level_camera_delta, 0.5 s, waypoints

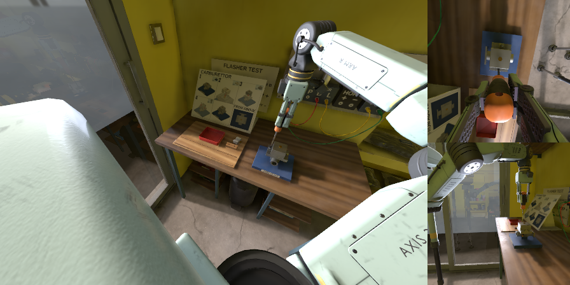R 258 305 445, 2 100 0, -35 1 -94, 31. Base. Camera 1352, 0 69 72, 100 0 0

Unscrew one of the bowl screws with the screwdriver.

R500504504500399500491 B500500500
